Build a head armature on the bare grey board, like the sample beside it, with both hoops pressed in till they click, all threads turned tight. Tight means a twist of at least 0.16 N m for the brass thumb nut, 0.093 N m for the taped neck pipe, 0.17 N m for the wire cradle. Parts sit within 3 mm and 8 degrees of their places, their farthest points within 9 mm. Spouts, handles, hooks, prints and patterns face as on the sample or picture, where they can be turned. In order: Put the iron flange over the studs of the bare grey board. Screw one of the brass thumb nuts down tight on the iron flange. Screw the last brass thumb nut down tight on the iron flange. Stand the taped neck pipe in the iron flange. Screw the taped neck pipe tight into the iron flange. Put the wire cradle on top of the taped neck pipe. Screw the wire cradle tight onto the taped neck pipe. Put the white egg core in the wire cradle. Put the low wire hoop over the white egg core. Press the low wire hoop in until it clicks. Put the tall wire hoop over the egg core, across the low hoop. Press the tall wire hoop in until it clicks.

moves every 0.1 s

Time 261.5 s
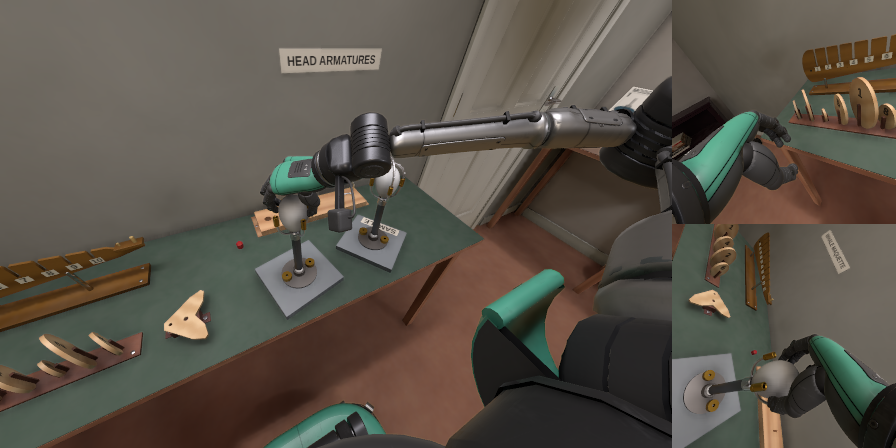C544 R483577337491592538402486511052t514511624i524578625m506577625r490542556l478541551e594520308 L345613214484592537592527473035t515478624i524428625m506428626r490460566l478461560e426538133 E473538

hold
hold
hold
R500500500500501500500t501508500i500496500m500496499
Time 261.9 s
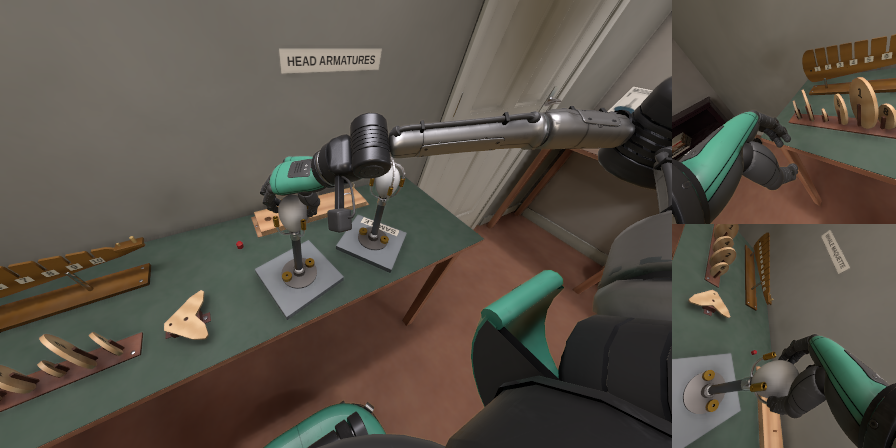C544 R483577337491592538402486511052t515511624i524578625m506577625r490543556l478541551e594521308 L345613214484592537592527473035t515478624i524428625m506428626r490460566l478461560e426538133 E473538

R500498500t499500500i500499500m500499500
R500489500t500499500i500501500m500501500
R500479500500499500500t500499500i500502500m500502500
R500471501t500499500i500503500m500503500
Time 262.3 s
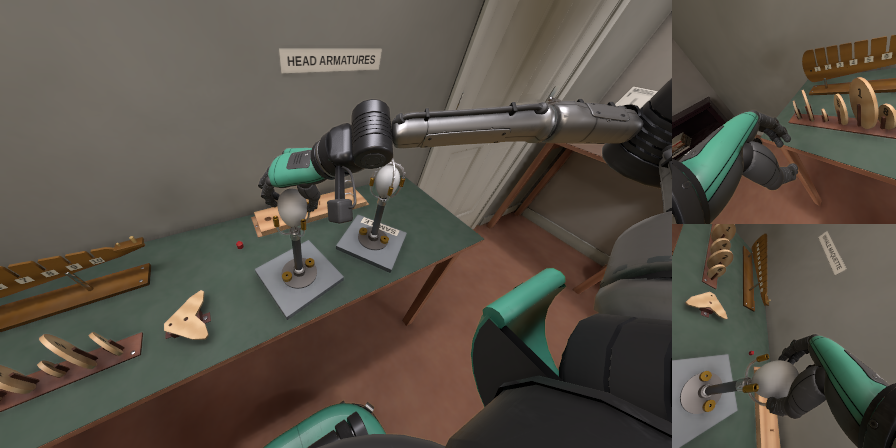C544 R483572337491592538402486511056t515508624i524580626m506579626r490543556l478541551e594520308 L345613214484592537592527473035t515478624i524428625m506428626r490460566l478461560e426538133 E473538

R500467500t500498500i500503500m500503500
R500465500t500493500i500509500m500510500r500498503l500499503
R500465500t500494500i500509500m500510500r500497504e500486495
R500469500t500497500r500498506l501498506e499488496
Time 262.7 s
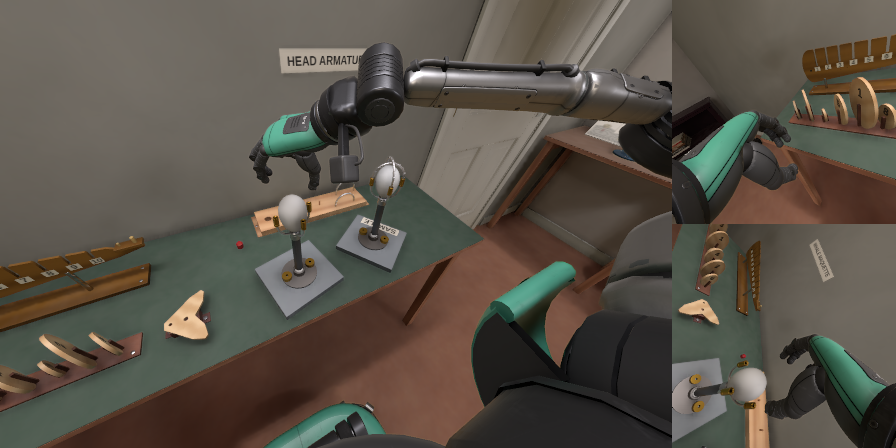C544 R483558337491592538402486510071t515503624i524589626m506588626r490540559l478540553e595516306 L345612214484592537592527473035t515478624i524428625m506428626r490460566l478461560e426538133 E473538

R500476500l501499504
R500486500l500500502
Rr500500502l500500502
Rr500500502l501499502
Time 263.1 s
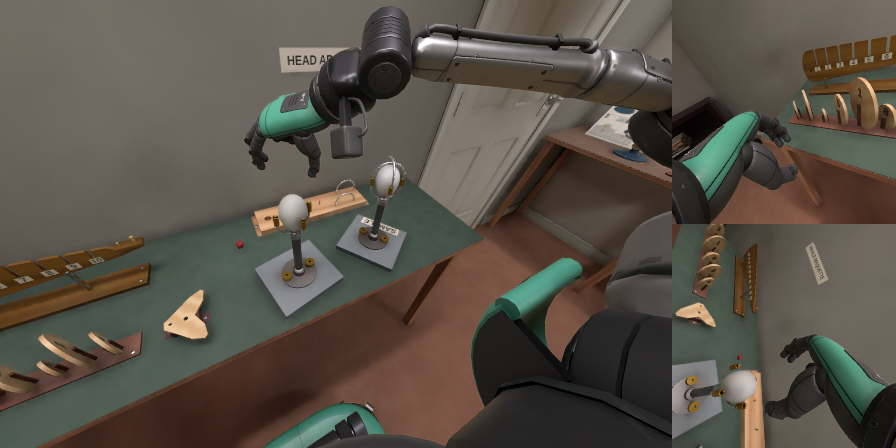C544 R483553337491592538402486511072t515503624i524590626m506590626r490540563l478540557e595513305 L345612214484592537592527473035t515478624i524428625m506428626r490460566l478461560e426538133 E473538

Rr500500502l501499503
Rr500500502
B500499500
Rr500500501 B500493500
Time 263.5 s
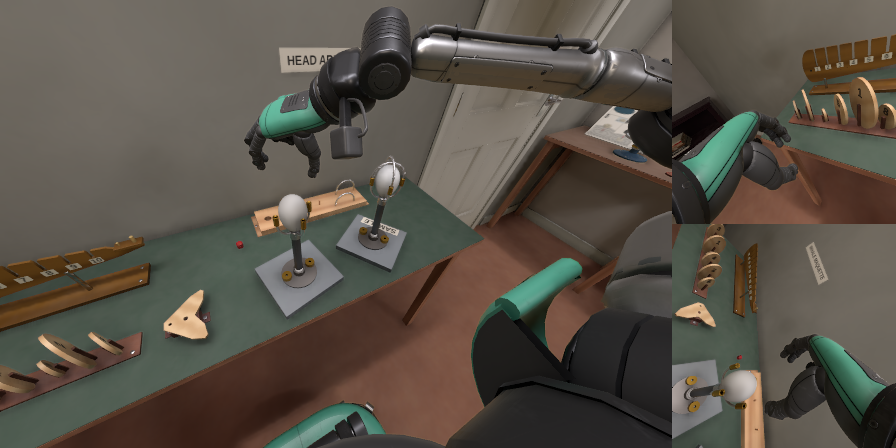C544 R483553337491592538402486511072t515503624i524590626m506590626r490540566l479539559e595514305 L345612214484592537592527473035t515478624i524428625m506428626r490460566l478461560e426538133 E473538

B500482500
B499470500
B499460500
B499451499
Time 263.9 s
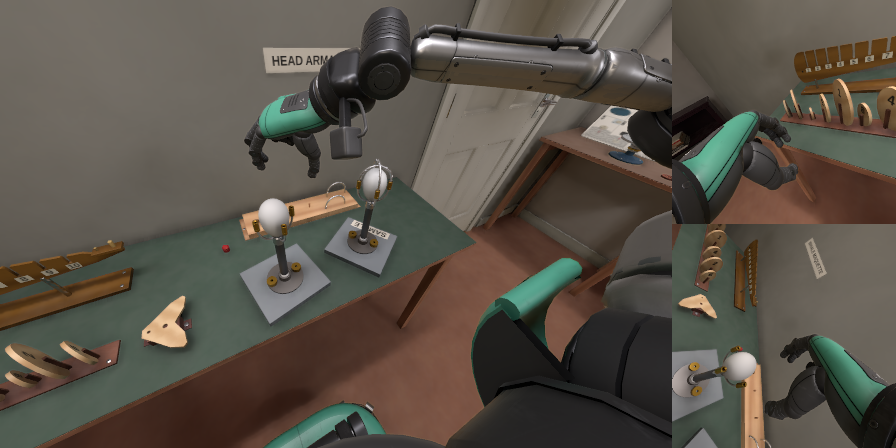C544 R483553337491592538401486511072t515503624i524590626m506590626r490540566l479539559e593514305 L345613214485592537592527473035t515478624i524428625m506428626r490460566l478461560e424538132 E473538

B499445499
B498442499
B498441500
B499443500
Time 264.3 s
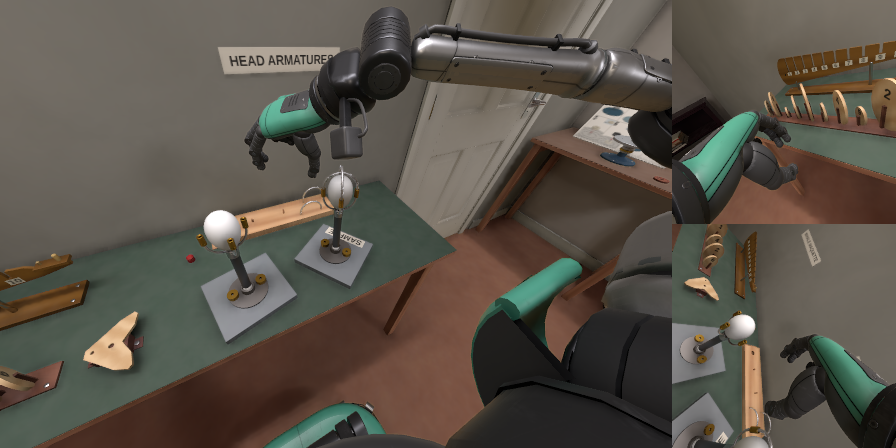C544 R483553337491592538402486511072t515503624i524590626m506590626r490540566l479539559e592514304 L345612214484592537592527473035t515478624i524428625m506428626r490460566l478461560e423538132 E473538

B499447500
B499453500
B499461500
B500472500
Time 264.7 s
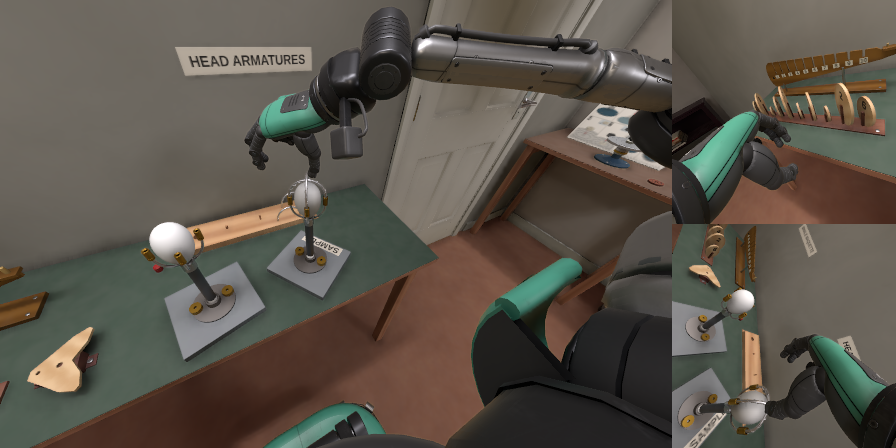C544 R482553337491592537402486511072t515503624i524590626m506590626r490540566l479539559e594514305 L344612214484592537592527473035t515478624i524428625m506428626r490460566l478461560e425538133 E473538

B500485499
hold
hold
hold
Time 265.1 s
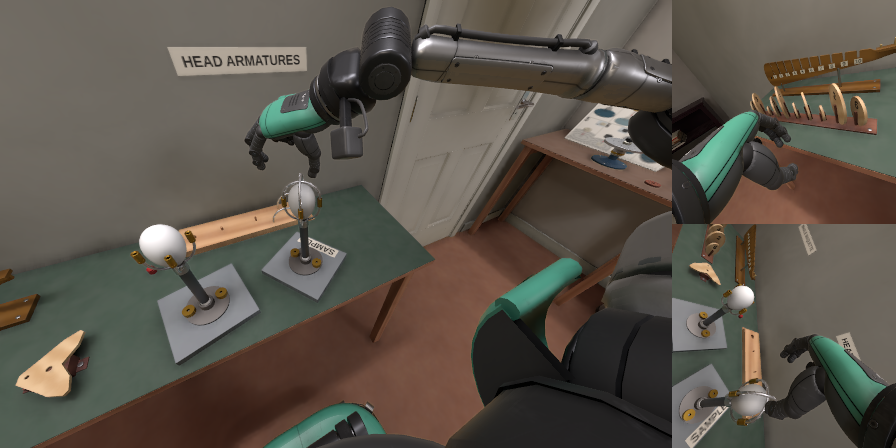C544 R483553337491592538402486511072t515503624i524590626m506590626r490540566l479539559e595514305 L345612214484592537592527473035t515478624i524428625m506428626r490460566l478461560e426538133 E473538

hold
hold
R501498513497503500500t500503500i500499500m500498500
R497496525494506500500t500508500i500493500m500492500
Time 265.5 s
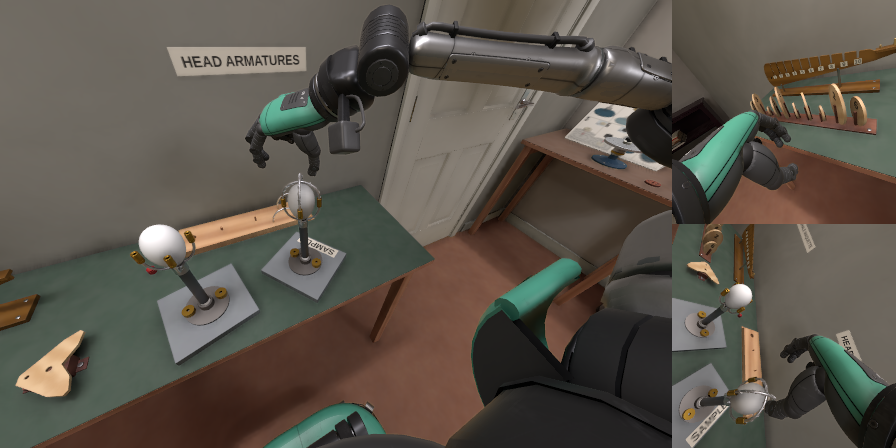C544 R482553340492593536402487513070t515504624i524589626m506589626r490540566l479539559e594513306 L344612214484592537592527473035t515478624i524428625m506428626r490460566l478461560e425538133 E473538

R493498539491510500500t500512500i500489500m500488500
R491505548489512501500t500512500i500489500m500488500
R490515553488514502500t500511500i500489500m500488500e473496515
R490524552487514502500t500510500i500488500m500487500e471499516
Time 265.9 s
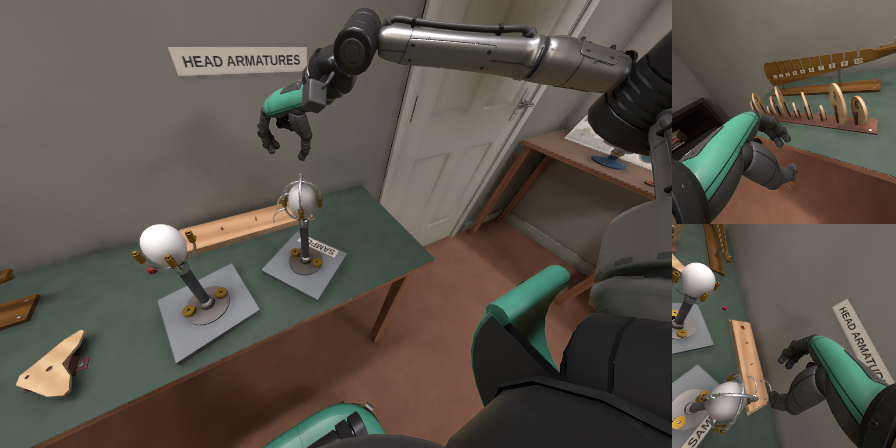C544 R480555355495597524405489529045t515517624i524577626m506576626r490540566l479539559e586512311 L345612214484592537592527473035t515478624i524428625m506428626r490460566l478461560e426538133 E473538

R489531547488515503500t500509500i500487500m500489500e471503516
R489536542488515504500t500509500i500494500m500494500e472509516
R490541537488516504500t500503500i500495500m500497500
R492544534488516505500t500503500
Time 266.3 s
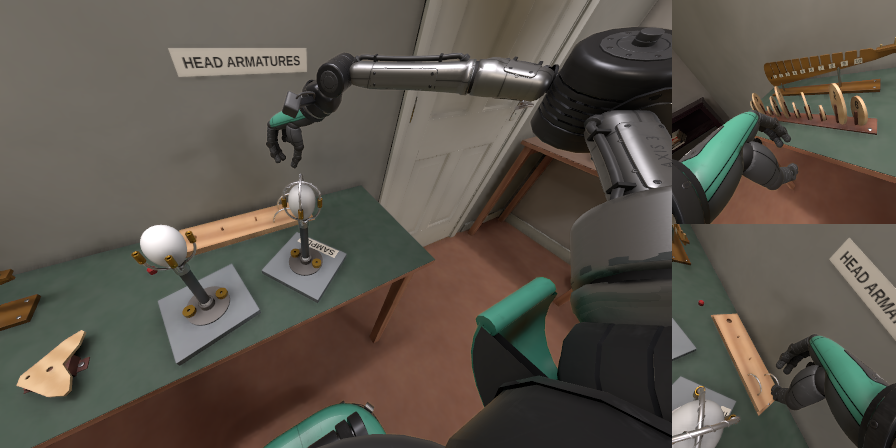C544 R475571374494600505415492552024t515526624i524566626m506565626r490540566l479539559e574515318 L345613214484592537592527473035t515478624i524428625m506428626r490460566l478461560e426538133 E473538

R493546530489516506500t500502499i500496499m500497499
R494547527490515506500t501511497i499494498m500494497r500500498l500501498
R495547524490515506500t500501500i500499500m500499500r500500501l500501500e479519509
R495548522490516507500t500506499i499498499m500498499r500500499l500500499
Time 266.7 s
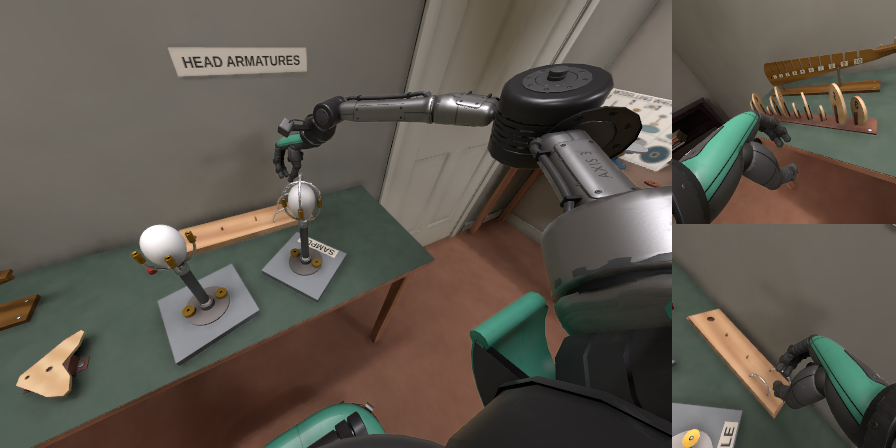C544 R473587382487599493426495567013t516533623i523561624m506561624r490540565l479539558e565523322 L345612214484592537592527473035t515478624i524428625m506428626r490460566l478461560e426538133 E473538

R497548520491516508500t499496502i500503501m500503502r500500501l500500501
R498549518491516508500m500502501
R500547516491516508500
R500544513492514507500t500499500m500501500
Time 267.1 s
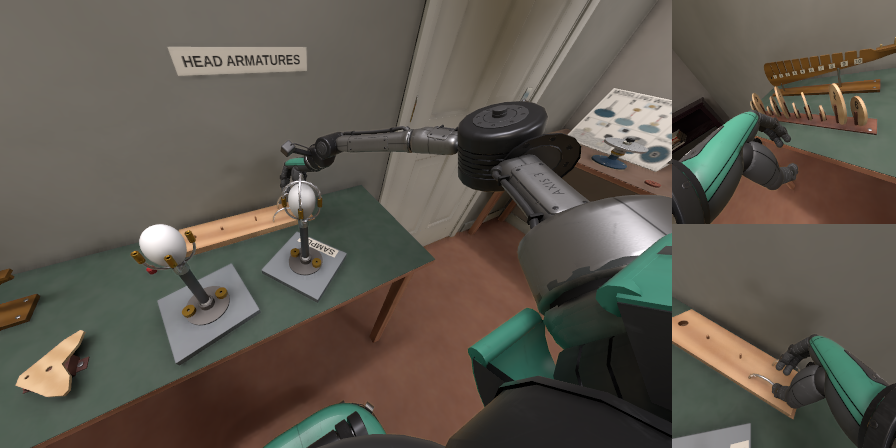C544 R471608390473595484445499584020t515529625i523564625m506564626r490540566l478539559e559534324 L345612214484592537592527473035t515478624i524428625m506428626r490460566l478461560e426538133 E473538

R500534510494511506500
R499523507496508504500
R500512504
R500504501500502501500e497498500
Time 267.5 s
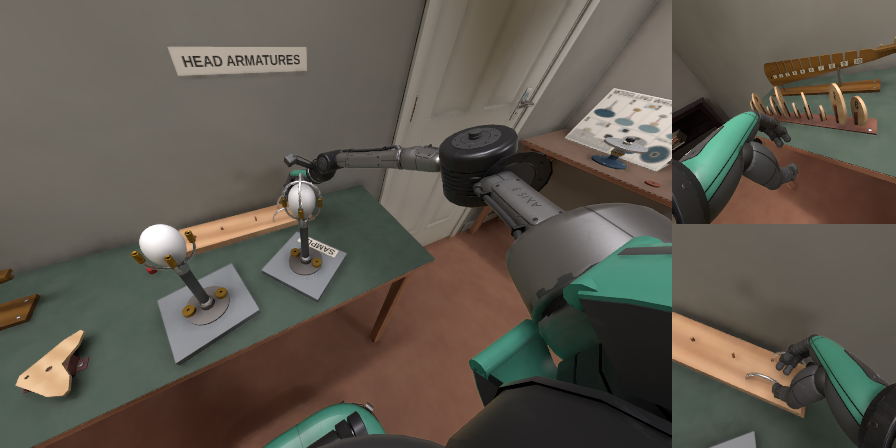C544 R471617392467593482453501588020t515529624i523564625m506564625r490540566l478539559e555542324 L345612214484592537592527473035t515478624i524428625m506428626r490460566l478461560e426538133 E473538

hold
hold
hold
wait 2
R498506499500500499500t500503500i500497500m500497500
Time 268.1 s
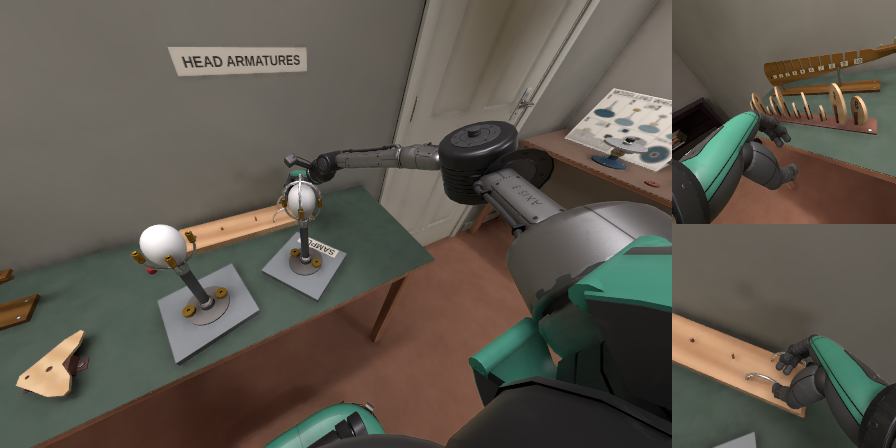C544 R471617392466592482454500589020t515529624i523564625m506564625r490540566l478539559e555540324 L345612214484592537592527473035t515478624i524428625m506428626r490460566l478461560e426538133 E473538

R496512497t500505500i500495500m500495500
R495516496t500505500i500495500m500495500
R496514498t500505500i500495500m500495500
Rt500504500i500495500m500495500
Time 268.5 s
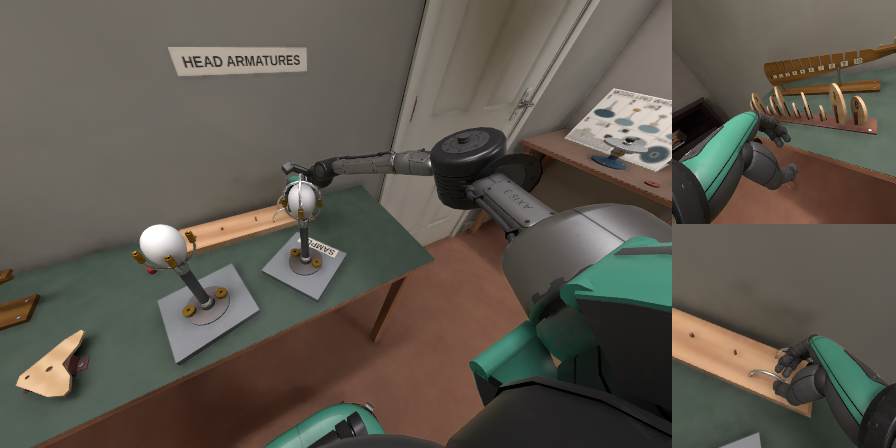C544 R469622391467593482454501589009t515534624i523559626m506559625r490540566l478539559e552543324 L345612214484592537592527473035t515478624i524428625m506428626r490460566l478461560e426538133 E473538

R500503500t500504500i500494500m500495500
Rt500504500i500494500m500494500
Rt500505500i500495500m500495500
Rt500504499i500498499m500499499r500500499
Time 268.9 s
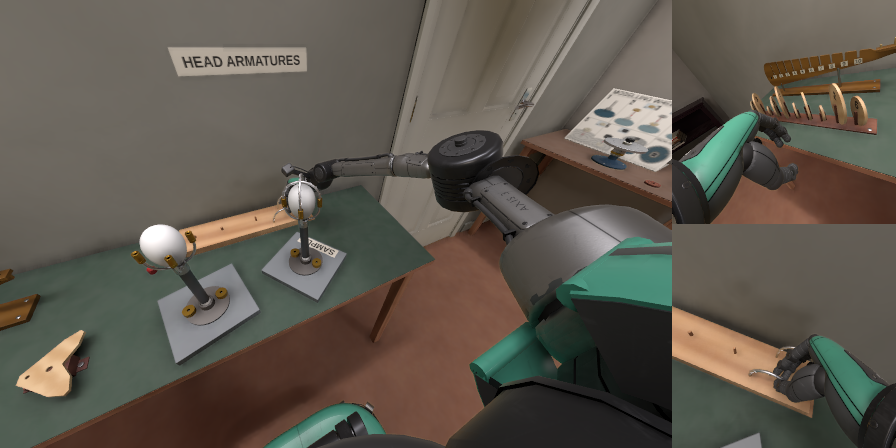C544 R469623391467593482454500589002t515537625i524553626m507554626r490540566l478539559e552544324 L345612214484592537592527473035t515478624i524428625m506428626r490460566l478461560e426538133 E473538

Rr500500498l501500498
Rr500500497
Rl501500497
hold
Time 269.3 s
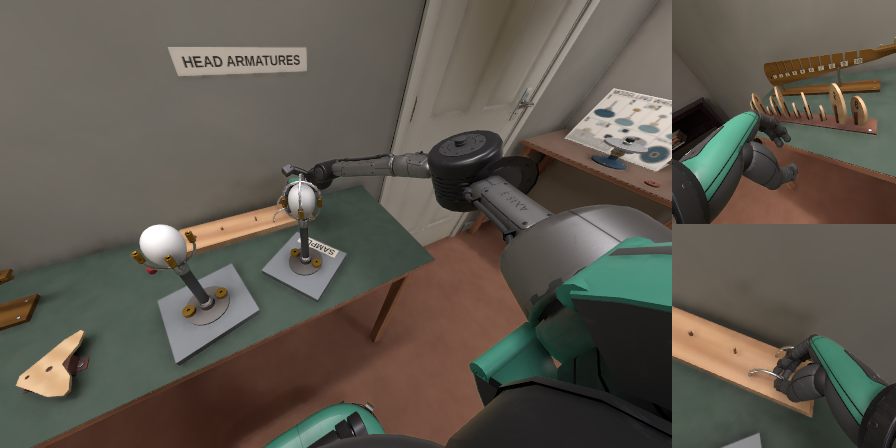C544 R469623391467593482454500589002t515538625i524554626m507555625r490540563l479539557e552544324 L345612214484592537592527473035t515478624i524428625m506428626r490460566l478461560e426538133 E473538

Rt501503499i499498499r500501498
hold
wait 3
R500499499
hold
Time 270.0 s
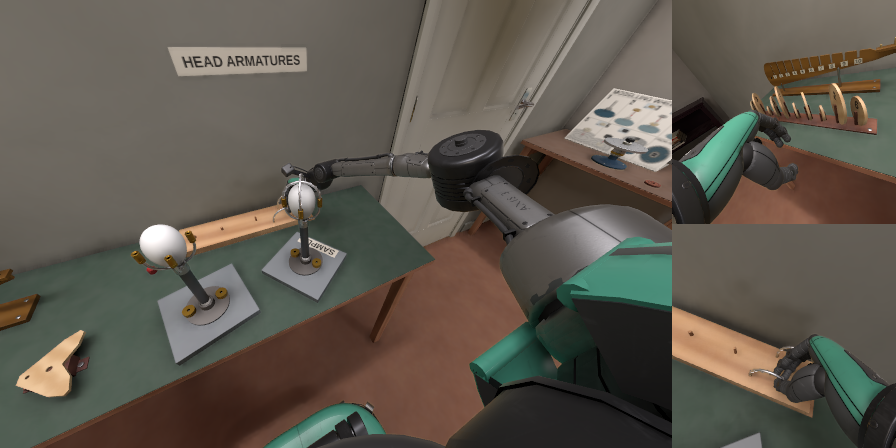C544 R469623391467593482454500589002t515538625i524554625m507555625r490541562l479539556e552544324 L345612214484592537592527473035t515478624i524428625m506428626r490460566l478461560e426538133 E473538

hold
hold
R500490500
R499479500500499500500
R498468496500497500500
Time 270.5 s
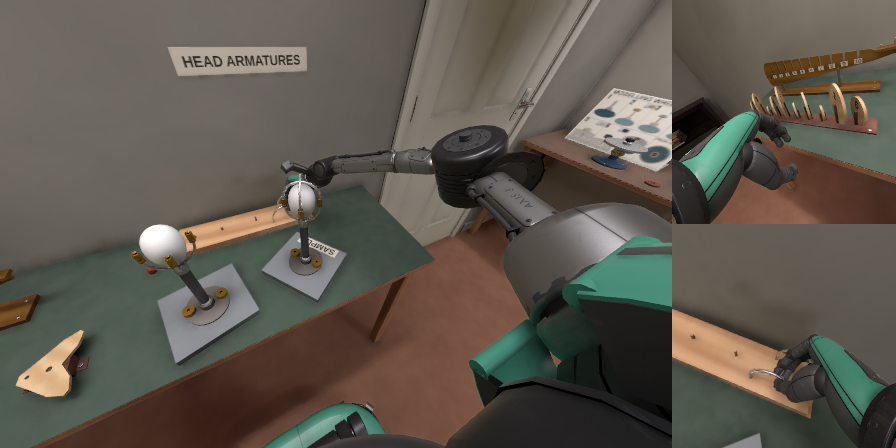C544 R469619391467593482454500589002t515538625i524554625m507555625r490541562l479539556e553541324 L345612214484592537592527473035t515478624i524428625m506428626r490460566l478461560e426538133 E473538

R497463490501493500500
R494457483501488501500e516481499
R491454476502484501500e517483498
R489454469502483502500e516483498
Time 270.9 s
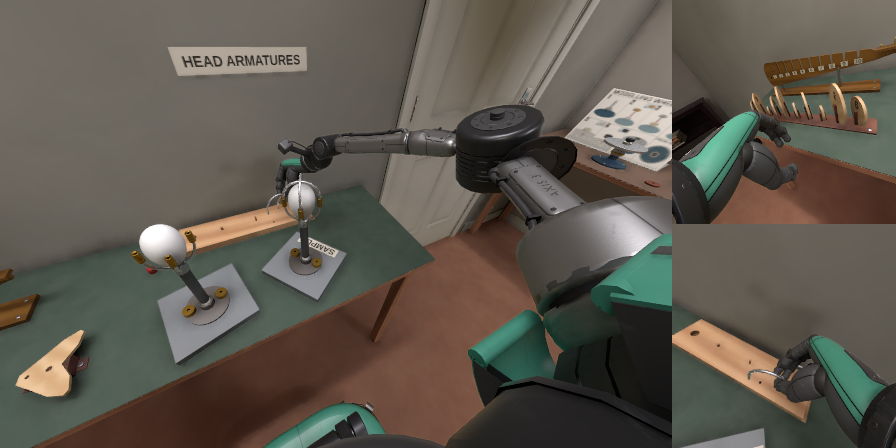C544 R467603385469593479441498581002t515538624i524554625m507555625r490541562l479539556e559534324 L345612214484592537592527473035t515478624i524428625m506428626r490460566l478461560e426538133 E473538

R487454466502484502500
R486456463501486502500
R485458462501488502500
R484461461501491502500
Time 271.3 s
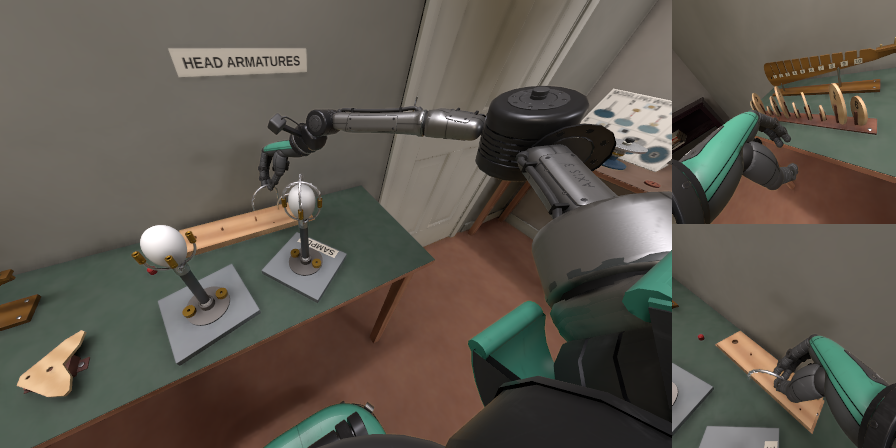C544 R461586371471593476427495568002t515538624i524554625m507555625r490541562l479539556e565528323 L345613214484592537592527473035t515478624i524428625m506428626r490460566l478461560e426538133 E473538

R484462460502493502500e507476495
R484463458502496502500e505474494
R483464457501498502500e503473493
R482465456501500502500e502473492
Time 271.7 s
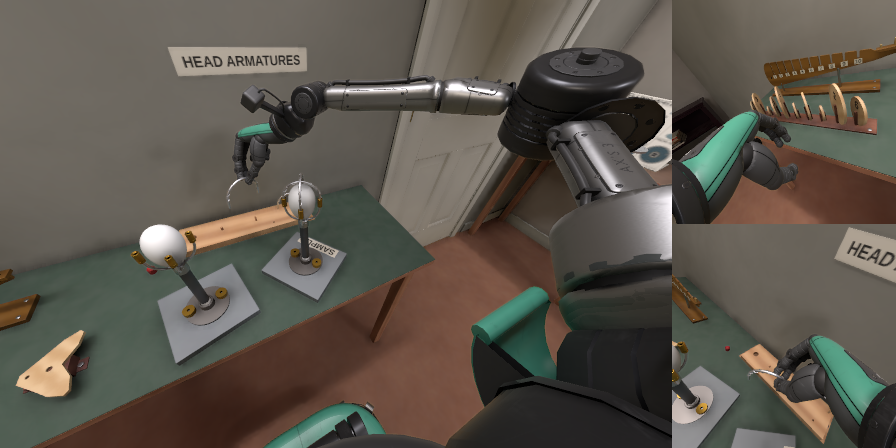C544 R455571355470593477423491563002t515538624i524554625m507555625r490541562l479539556e567518320 L345612214484592537592527473035t515478624i524428625m506428626r490460566l478461560e426538133 E473538

R482467456501502502500
R481469455502505502500
R480470454502507502500
R479473452501510502500
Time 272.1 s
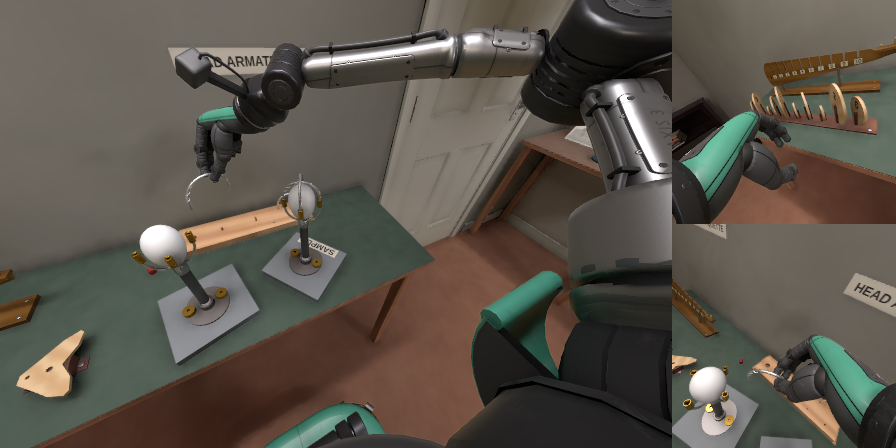C544 R447558337466592482427486567002t515538624i524554625m507555625r490541562l479539556e565505316 L345612214484592537592527473035t515478624i524428625m506428626r490460566l478461560e426538133 E473538

R478476452501512502500
R477483453502513502500e473468484
R477491457502513502500e468473485
R483504470501510501500e473485491
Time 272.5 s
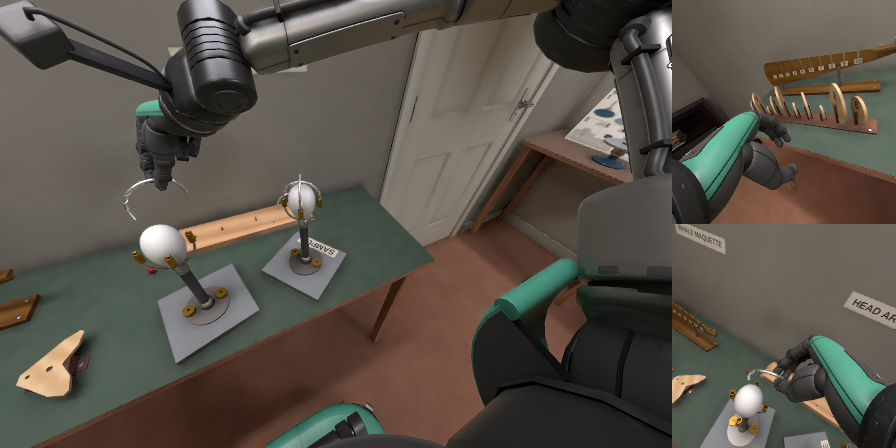C544 R438551319461592491440482578002t515538624i524554625m507555625r490541562l479539556e555493310 L345612214484592537592527473035t515478624i524428625m506428626r490460566l478461560e426538133 E473538

R491512485500506501500e482497498
R498512496e493502501
hold
hold
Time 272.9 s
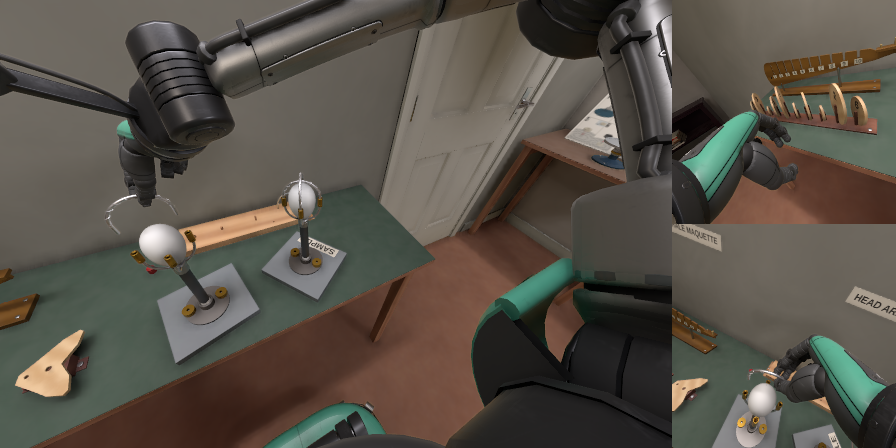C544 R435554315460592494444481581002t515538624i524554625m507555625r490541562l479539556e550492309 L345612214484592537592527473035t515478624i524428625m506428626r490460566l478461560e426538133 E473538

hold
hold
hold
Rt500503499i500499500
